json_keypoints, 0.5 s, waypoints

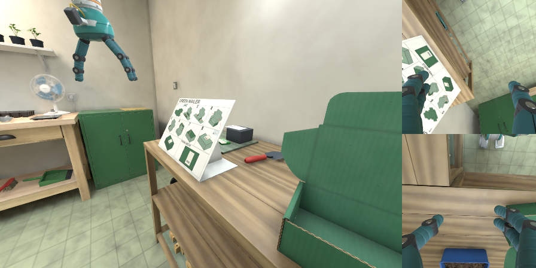R 335 -276 170, 17 0 -99, 2 100 0, 84, tips 0 -52 145, 12 49 147, -12 49 147. L 274 567 335, 10 9 -99, -77 64 -2, 126, tips 0 75 145, 12 -74 146, -12 -74 147. Base. Head 46 16. Camera 173 67 280, 67 69 -27, 72 -70 0
{"right": {"points": [314.7, -275.4, 287.8, 334.1, -327.7, 169.5, 336.1, -223.8, 169.6], "thumb": [0.0, -51.6, 145.2], "index": [11.5, 49.4, 146.6], "middle": [-11.5, 49.4, 146.7]}, "left": {"points": [262.0, 555.9, 454.1, 218.3, 613.7, 333.7, 330.6, 520.2, 336.8], "thumb": [0.0, 75.4, 145.3], "index": [11.5, -73.8, 146.4], "middle": [-11.5, -73.9, 146.7]}, "base": [0.0, 0.0, 0.000], "head": [0.800, 0.274]}

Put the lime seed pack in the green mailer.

{"right": {"points": [314.7, -275.0, 287.9, 334.1, -327.1, 169.6, 336.2, -223.5, 169.6], "thumb": [0.0, -51.5, 145.2], "index": [11.5, 49.7, 146.6], "middle": [-11.5, 49.0, 146.6]}, "left": {"points": [262.1, 556.1, 453.7, 218.5, 613.7, 333.3, 330.5, 520.5, 336.4], "thumb": [0.0, 75.6, 145.2], "index": [11.5, -74.2, 146.2], "middle": [-11.5, -74.2, 146.2]}, "base": [-3.9, 22.6, -0.047]}
